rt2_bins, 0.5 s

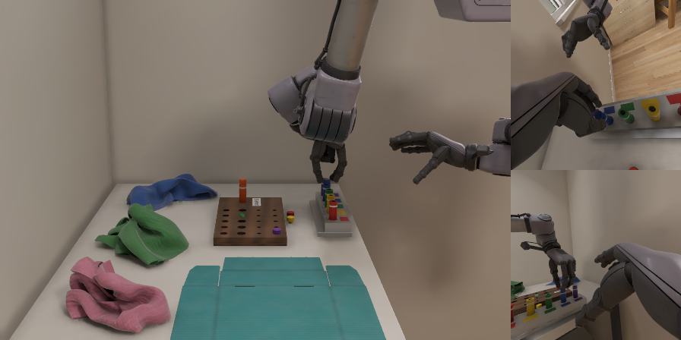R 489 61 131, -6 89 -44, 70 35 62, 96, tips 15 -12 123, 26 105 124, 5 106 125, -16 106 122, -40 102 103. L 476 249 95, 0 1 -100, -39 92 1, 23, tips 15 -28 125, 22 -66 126, 5 -66 125, -11 -40 64, -27 -38 58. Base. Camera -1129 424 533, 97 0 -25, 0 -100 0

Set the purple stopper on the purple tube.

0 128 128 128 128 128 128 0 128 128 128 128 128 128 128 128 128 128 128 128 128 128 128 77 163 134 127 128 140 185 128 128 128 128 128 128 128 128 128 128 128 129 128 128 128 128 128 128
